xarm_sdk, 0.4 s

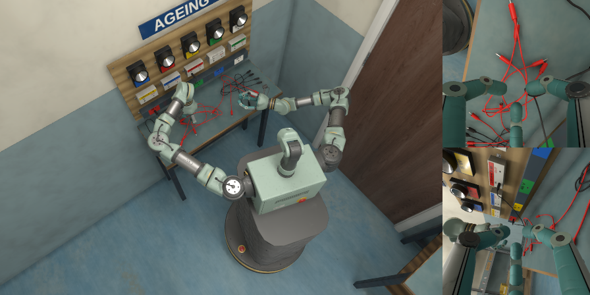R 566 -8 936, 53 85 0, -20 13 -97, 22, tips 0 -19 146, 16 9 146, -17 10 147. L 548 285 927, 5 2 -100, 32 95 3, 30, tips 0 23 133, 19 -12 133, -19 -11 132. Base. Camera -354 350 2298, 44 -11 -89, -31 -95 -3
right.set_servo_cartesian([565.8, -8.2, 935.7, -89.8, 13.7, -31.7])
right.set_gripper_position(131)
right.move_thumb(0.0, -18.9, 146.4)
right.move_index(16.3, 9.2, 146.5)
right.move_middle(-16.7, 9.5, 146.9)
left.set_servo_cartesian([548.1, 285.0, 926.7, 178.1, 2.6, 161.5])
left.set_gripper_position(177)
left.move_thumb(0.0, 23.3, 133.0)
left.move_index(19.4, -11.6, 132.8)
left.move_middle(-19.4, -11.1, 132.5)
base.move(0.0, 0.0, 0.0)

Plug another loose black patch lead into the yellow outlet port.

right.set_servo_cartesian([566.3, -8.4, 935.2, -89.7, 13.7, -31.7])
right.set_gripper_position(130)
right.move_thumb(0.0, -18.6, 146.5)
right.move_index(16.3, 9.1, 146.4)
right.move_middle(-16.3, 10.0, 146.9)
left.set_servo_cartesian([602.7, 323.9, 908.9, 179.2, 5.6, 193.9])
left.set_gripper_position(175)
left.move_thumb(0.0, 23.6, 132.9)
left.move_index(18.9, -11.8, 132.7)
left.move_middle(-19.6, -11.1, 132.5)
